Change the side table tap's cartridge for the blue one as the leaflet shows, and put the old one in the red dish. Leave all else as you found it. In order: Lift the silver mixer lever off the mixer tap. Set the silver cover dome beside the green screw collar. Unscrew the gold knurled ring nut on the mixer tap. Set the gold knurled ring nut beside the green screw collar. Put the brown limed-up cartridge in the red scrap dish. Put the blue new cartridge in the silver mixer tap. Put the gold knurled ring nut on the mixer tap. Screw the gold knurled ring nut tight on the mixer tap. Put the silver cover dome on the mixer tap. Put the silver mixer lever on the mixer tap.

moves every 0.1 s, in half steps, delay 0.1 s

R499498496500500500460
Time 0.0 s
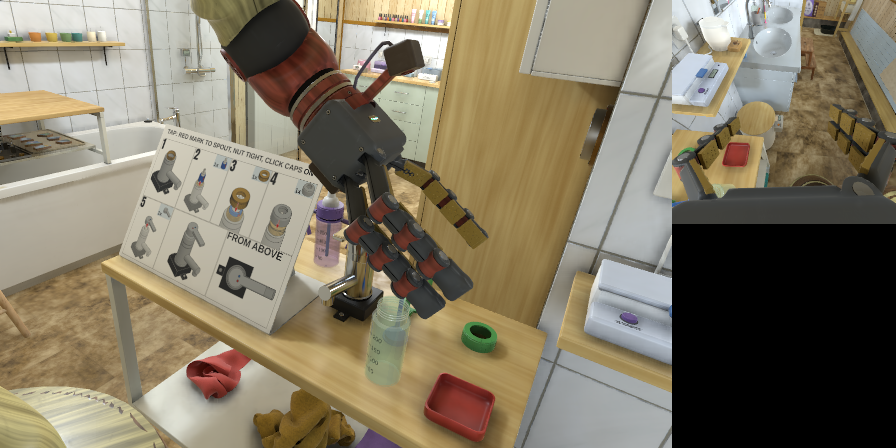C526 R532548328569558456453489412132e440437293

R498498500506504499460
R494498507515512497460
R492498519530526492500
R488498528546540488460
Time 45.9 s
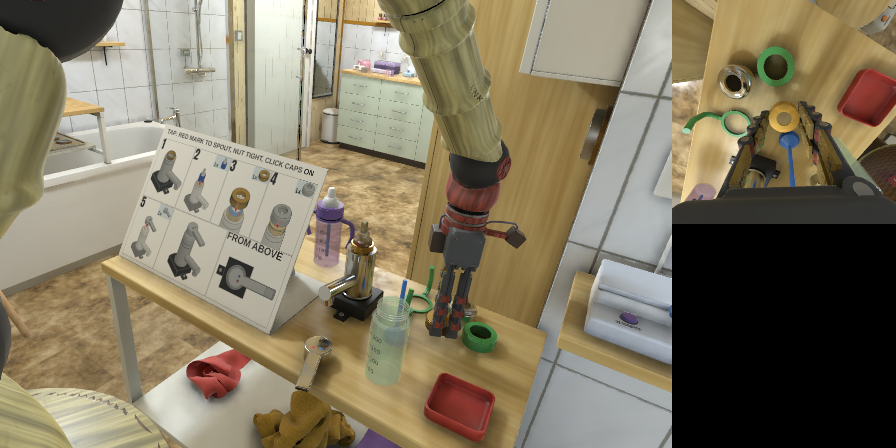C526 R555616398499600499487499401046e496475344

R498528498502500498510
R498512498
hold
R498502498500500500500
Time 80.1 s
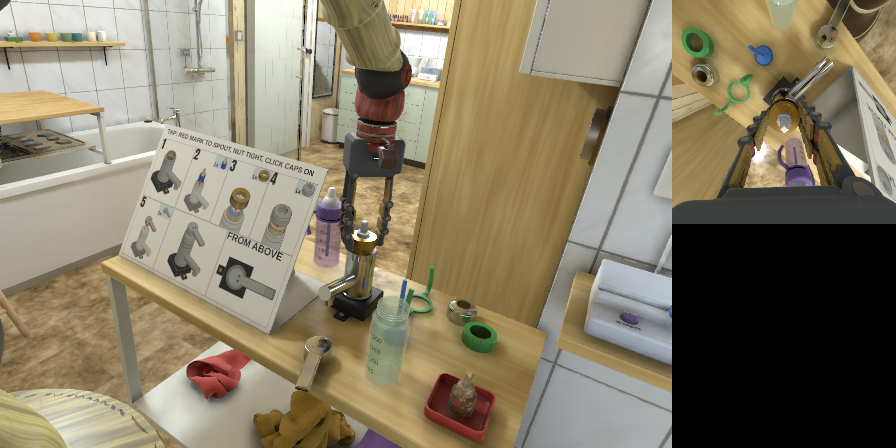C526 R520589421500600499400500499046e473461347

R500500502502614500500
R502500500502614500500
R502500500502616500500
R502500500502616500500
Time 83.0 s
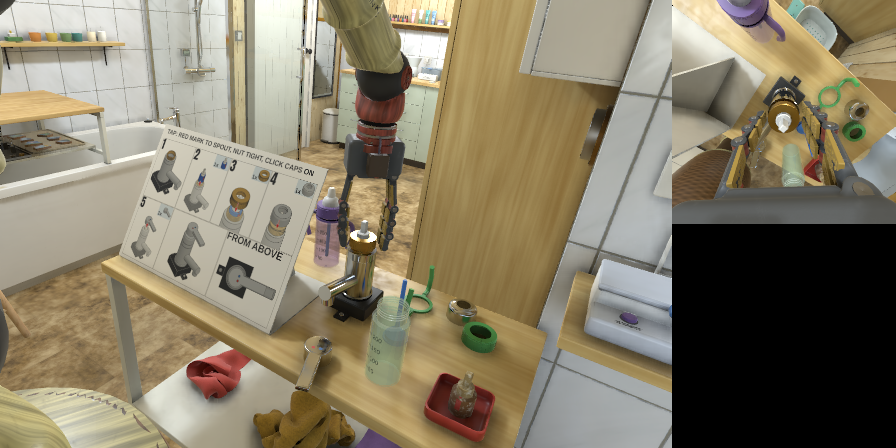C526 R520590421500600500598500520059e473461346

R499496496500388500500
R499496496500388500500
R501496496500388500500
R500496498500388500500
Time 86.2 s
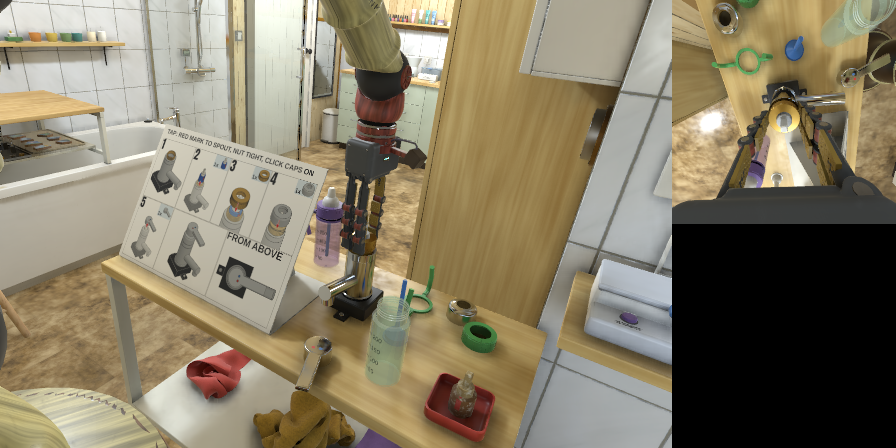C526 R520589421500600500422500437046e473461346

R500496498500614502500
R500496498500614502500
R500496498502614502500
R498496498502612502500
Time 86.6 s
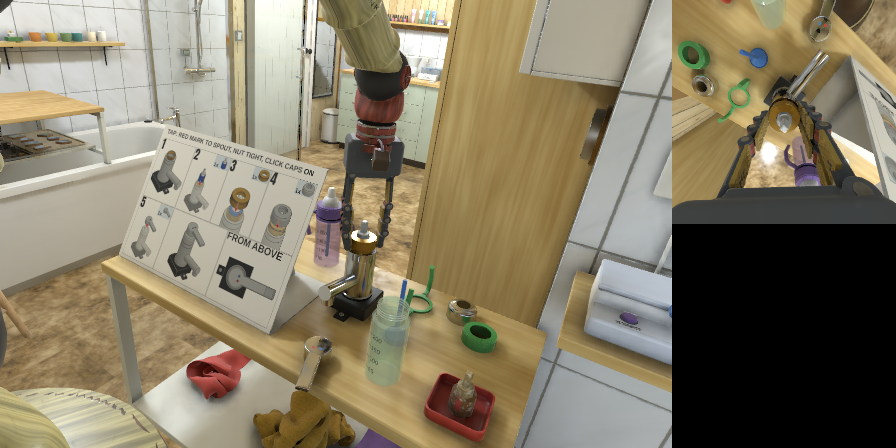C526 R520590421500600500400500502046e473461347

R498496498502612500500
R500496498502612502500
R500496498502612502500
R500496498502612500500
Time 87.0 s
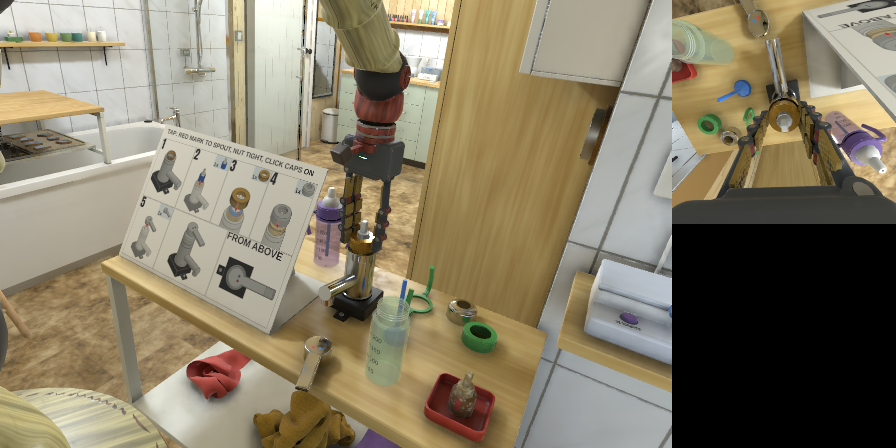C526 R521590421500600499439500580046e473461347

R500496498502612500500
R500496498502612500500
R500496498502612500500
R500496498502612500500
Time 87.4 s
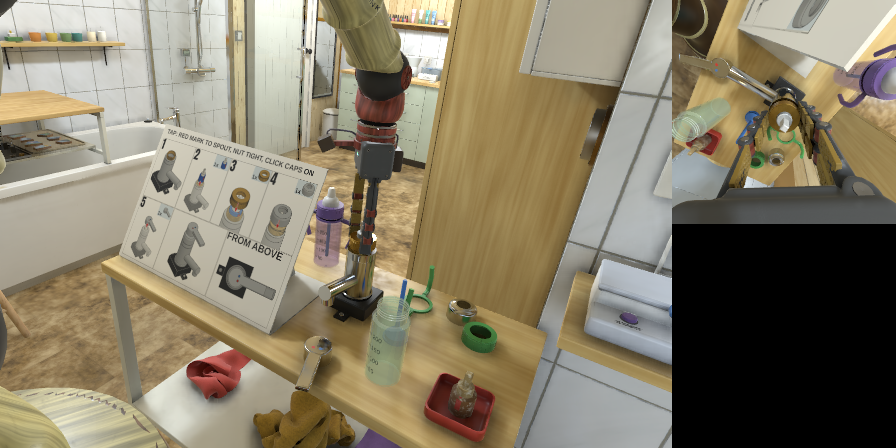C526 R520590421500600499505501600046e473461347

R500496500502612500500
R500496500502612498500
R500496498500612498500
R500496498500612500500
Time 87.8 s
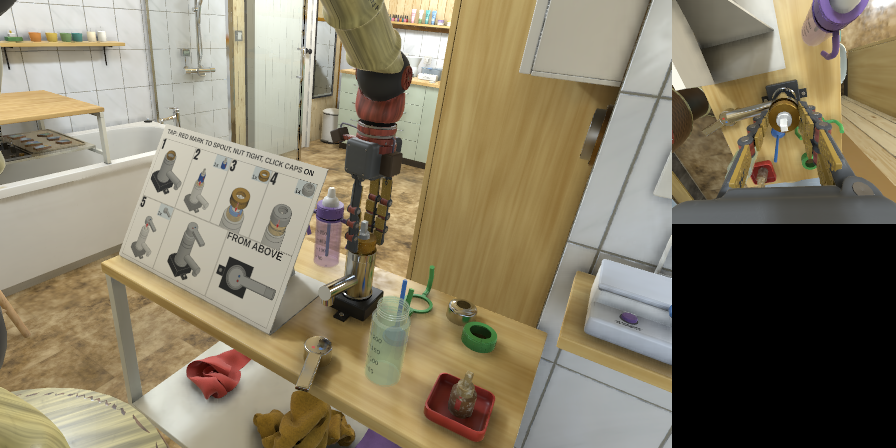C526 R520590421499600500581501559046e473461347

R500496498502612500500
R500496498500606500512
R500496498500580500500
R500496498500550500500
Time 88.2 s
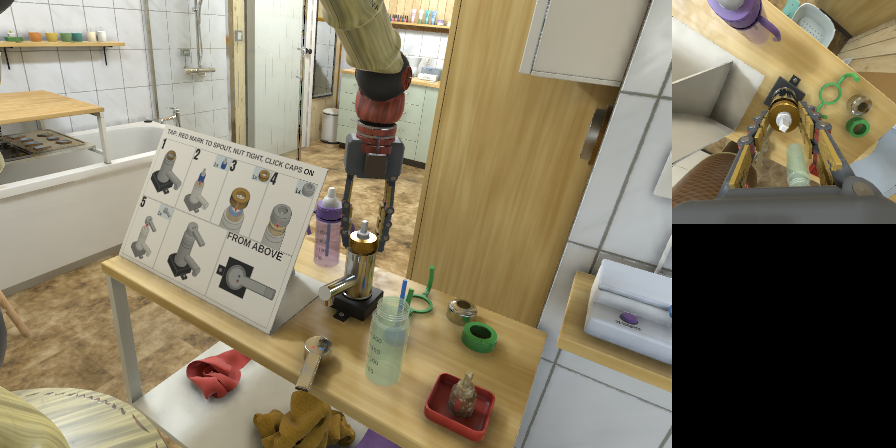C526 R520590421500600500600500494046e473461347

R500496498502524498500
hold
R499496496500500500500
hold
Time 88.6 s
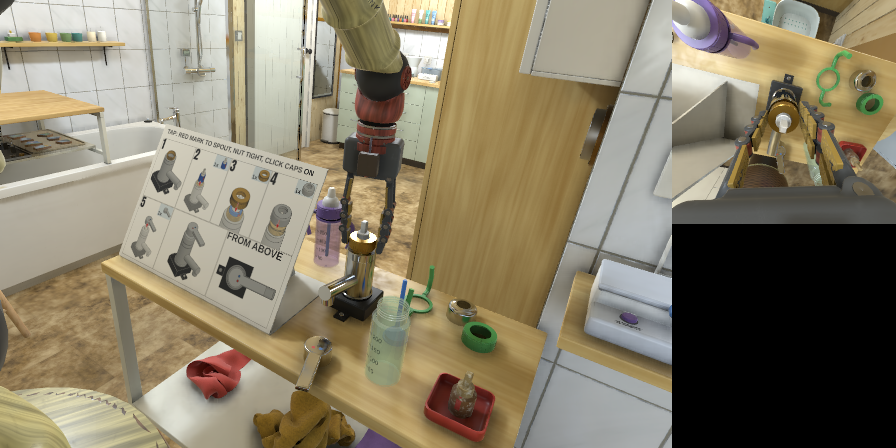C526 R521590421500600500596500471058e473461346

hold
hold
R498496498500456500500
R498496498500412500500
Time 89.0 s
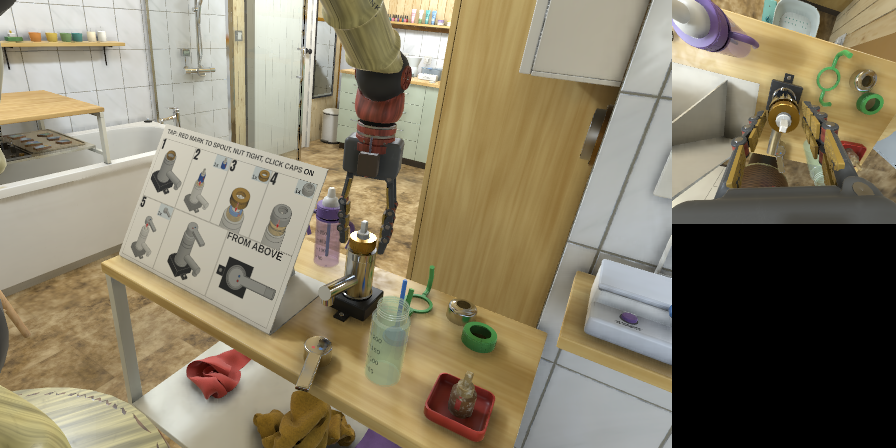C526 R520590421500600500598500481059e473461346

R500496498500390500500
R501496496500388500500
R501496496500388498500
R499496496502388498500
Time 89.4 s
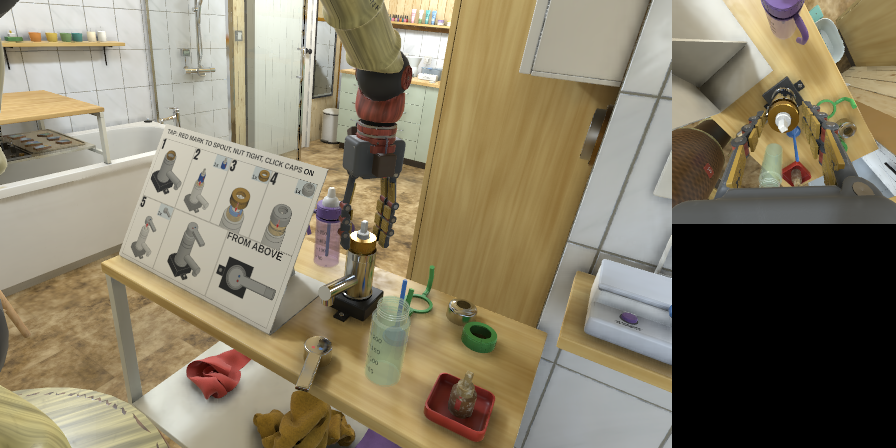C526 R521590421500600500583500556059e473461347

R498496498500388500500
R499496496500390500500
R498498498500390500500
R498496498500388500500
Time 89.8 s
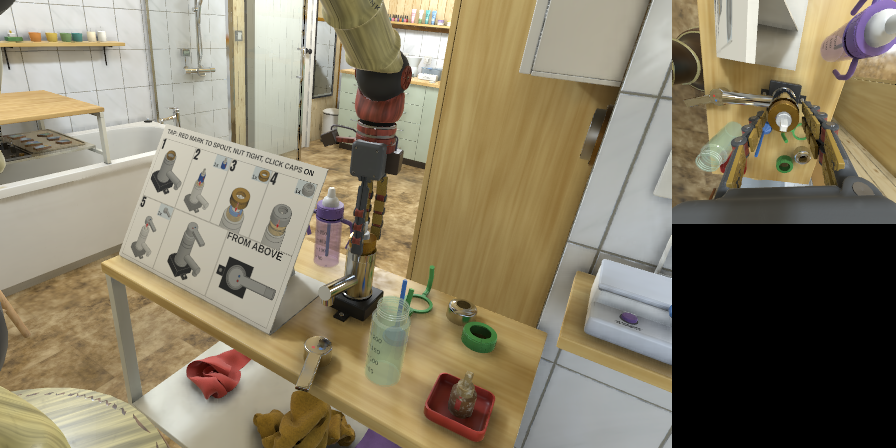C526 R521590421500600500518500598059e473461346

R498496498500388498500
R500496498500388498500
R499496496500388500500
R499496496500388500500
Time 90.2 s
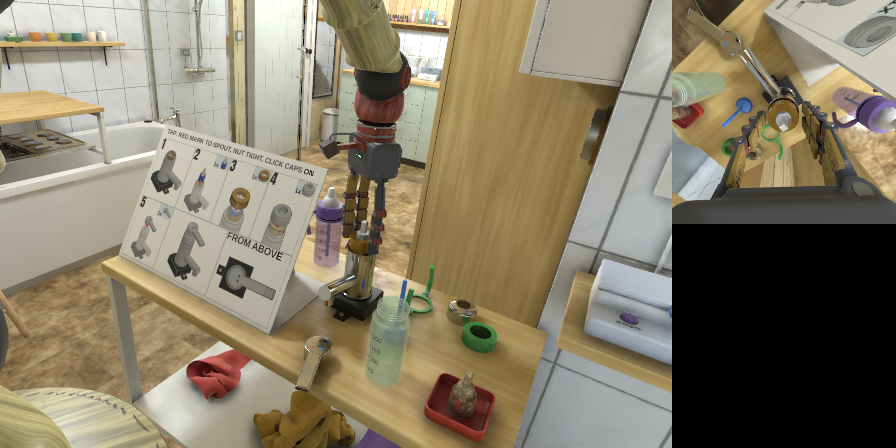C526 R520590421500600500442500581059e473461346

R501496496500390500500
R500496498500390498500
R498498498500388498500
R498496498500388498500
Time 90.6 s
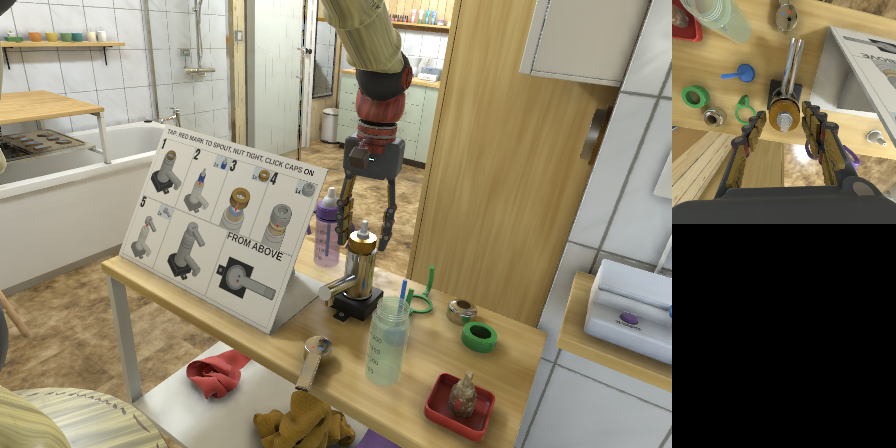C526 R521590421500600500403500526059e473461346

R499496496500388500500
R501496496500388500500
R500498498500388500500
R498496498500390498500
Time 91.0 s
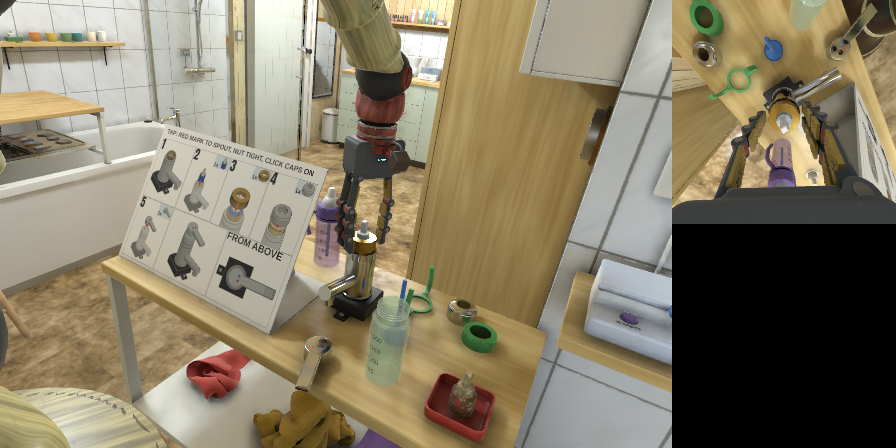C526 R521590421500600500420500440059e473461347

R498496498500390498500
R498496498500394500478
R498496498500418500500
R501496496502450500500
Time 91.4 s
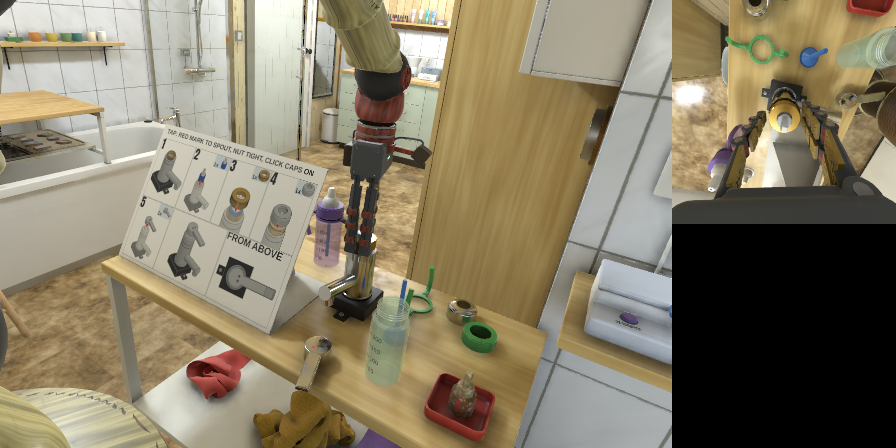C526 R520590421500600500473499404059e473461347

R499496496502476500500
R499496496
hold
hold
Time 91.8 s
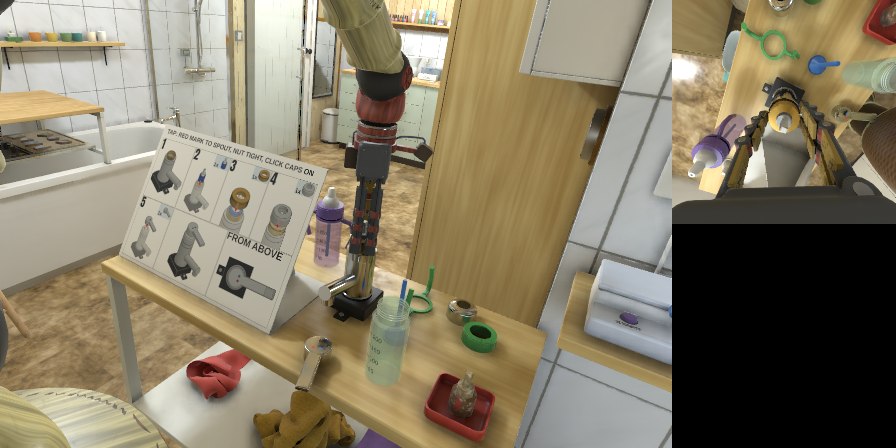C526 R521590421499600500489500401048e473461346

hold
hold
R498498498500544500500
R498498498500588500500
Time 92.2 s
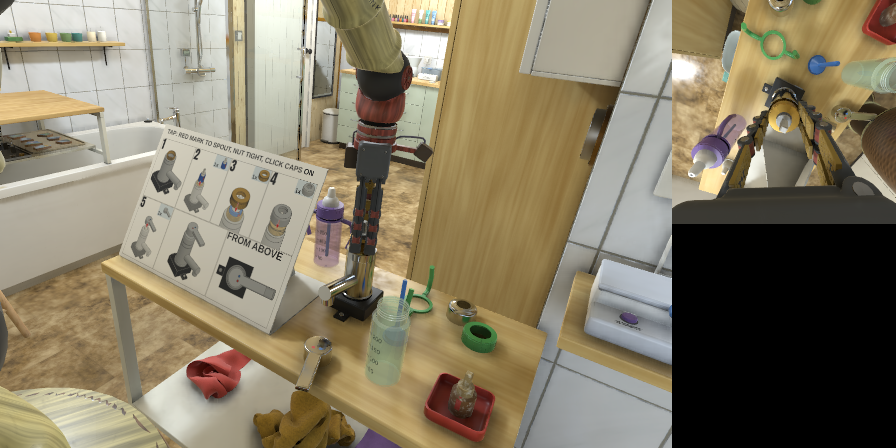C526 R521590421500600500479500402047e473461346

R500498498500612500500
R500498498500612500500
R500498498500612500500
R500498498500612502500
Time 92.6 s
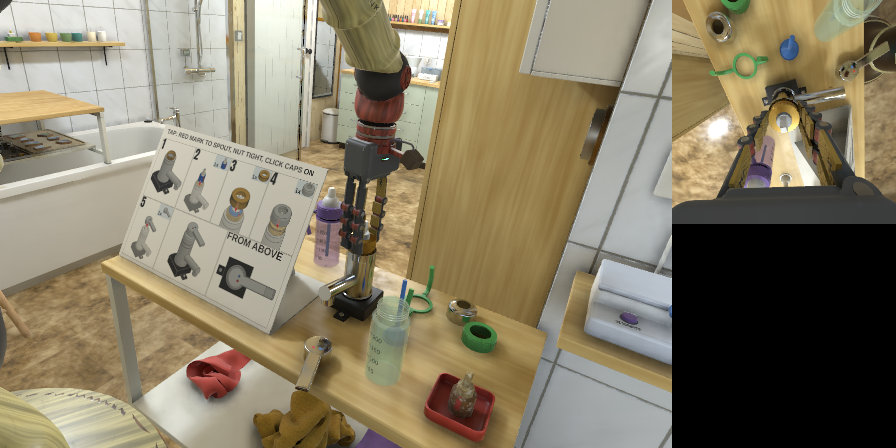C526 R520590421500600500421500438047e473461346

R500498498502612502500
R500498498502612502500
R500498498502612500500
R500498498502612502500
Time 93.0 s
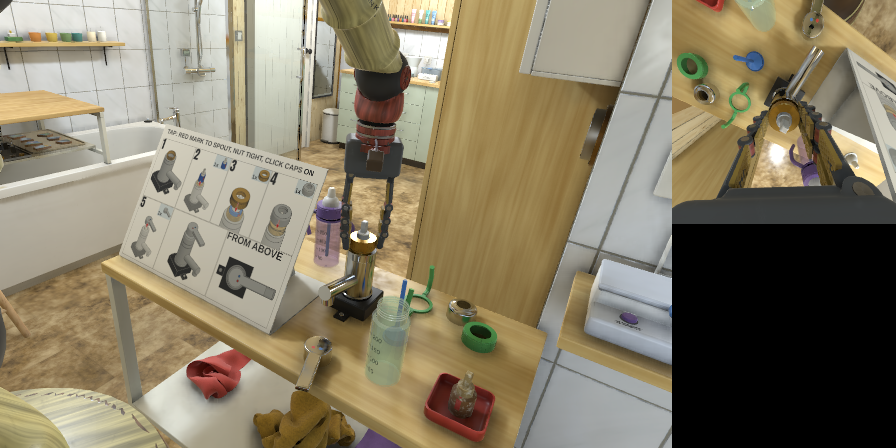C526 R520590421500600500401500513047e473461346

R500498498502612502500
R500498498502612500500
R500498498502612500500
R500498498502612500500
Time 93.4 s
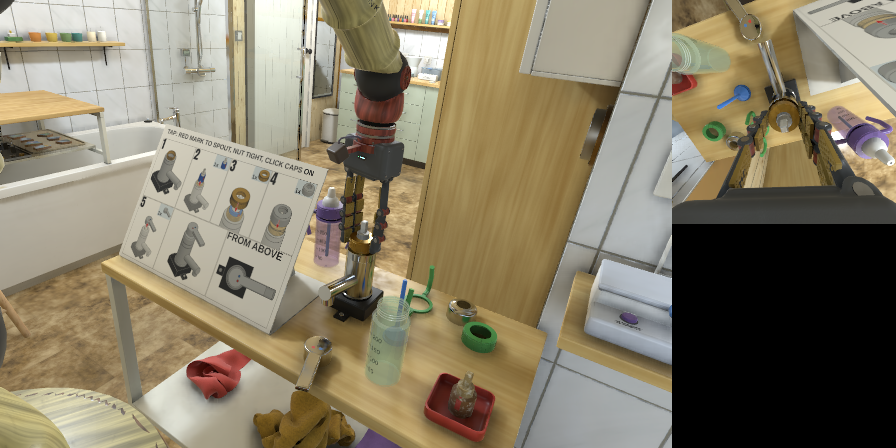C526 R520590421500600500440500580047e473461347

R500498498502612500500
R500498498502612500500
R500498498502612500500
R500498498502612500500
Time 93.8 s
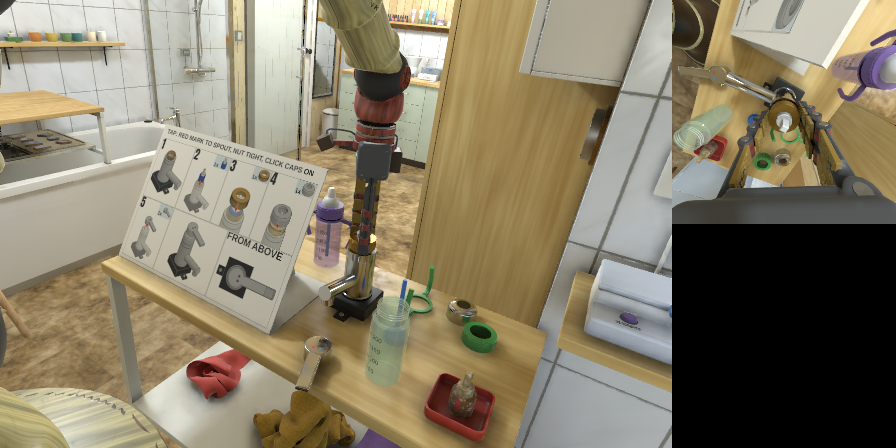C526 R520590421500600500525500597047e473461347

R500498498502612500500
R500498498502612500500
R500498498502610500500
R500498498502610500500
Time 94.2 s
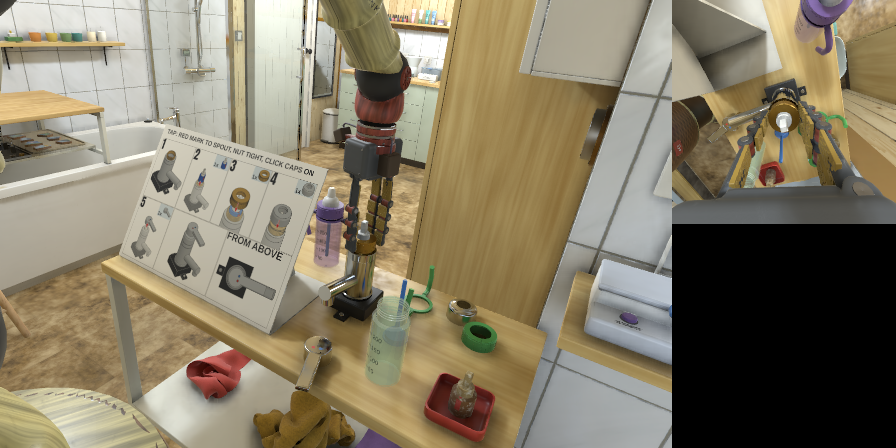C526 R520590421500600500586500550047e473461347

R500498498500612500500
R500498498500608500512
R500498498500582500500
R500498498502550500500
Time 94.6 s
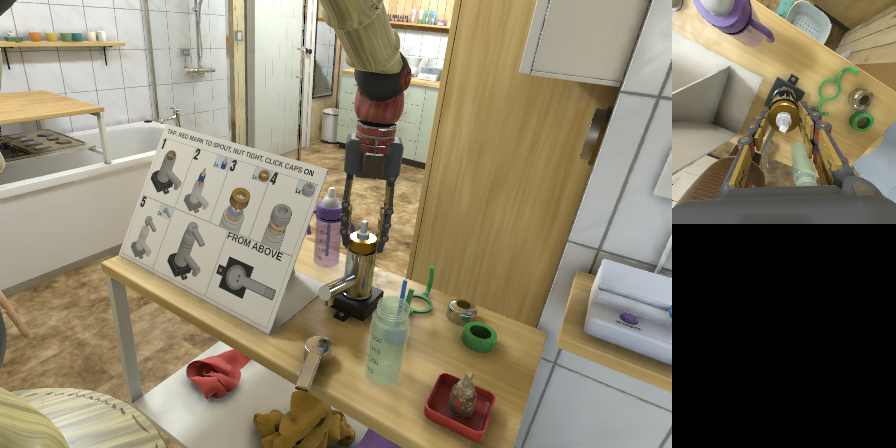C526 R520590421500600500598500481047e473461347

R500496498502524500500
hold
hold
hold
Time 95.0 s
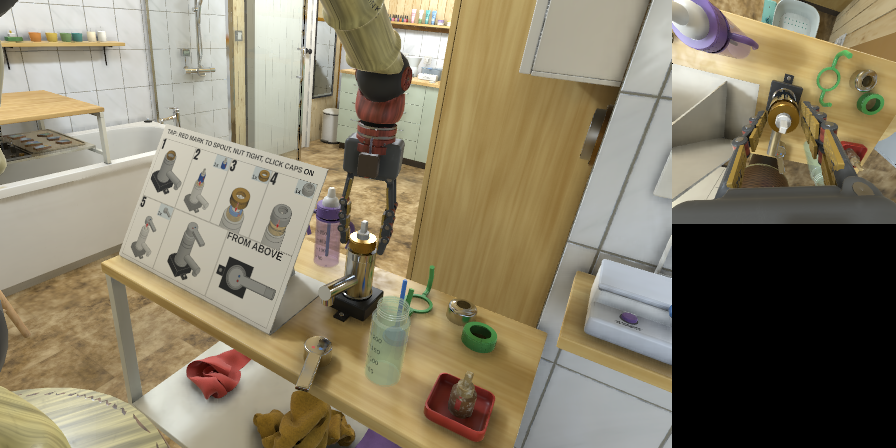C526 R521590421500600500596500470059e473461347

hold
hold
hold
R498498498500456500500
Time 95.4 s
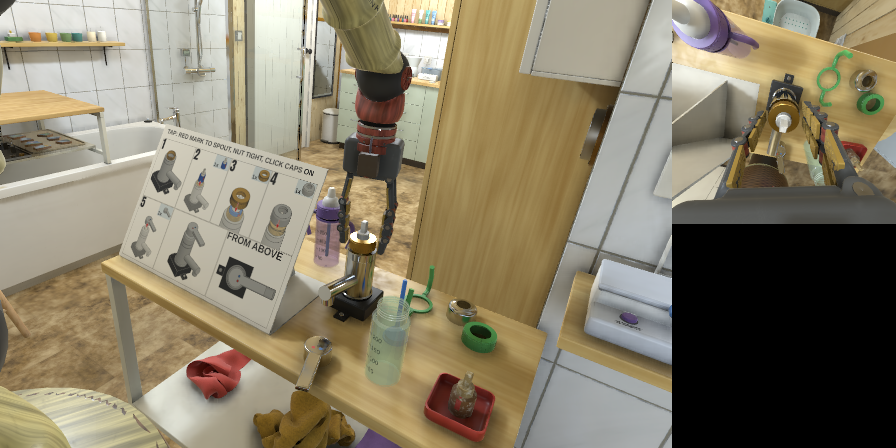C526 R521590421500600500596500471059e473461346

R498498498500412500500
R499496496500390498500
R501496496500388498500
R499496496500388500500
